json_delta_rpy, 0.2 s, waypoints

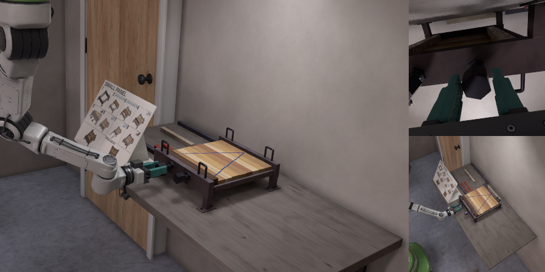R 811 26 86, 100 0 0, 0 100 -4, 42. Base. Camera -132 -1337 842, 60 72 -35, 78 -61 8

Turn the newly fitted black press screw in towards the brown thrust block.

{"arm": {"position": {"x": -0.5, "y": -0.8, "z": -0.3}, "rotation": {"roll": -7.2, "pitch": 0.2, "yaw": 0.0}, "grip": 0.03}, "base": {"forward": -0.1, "left": -0.2, "turn_left": 0.0}}
